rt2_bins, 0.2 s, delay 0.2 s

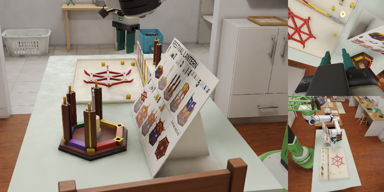R 637 -149 210, 1 0 -100, -56 83 -1, 39. Base. Camera 768 1096 557, -15 -91 -39, -99 15 2

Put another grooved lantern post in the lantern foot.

0 110 95 124 128 128 149 148 128 128 128
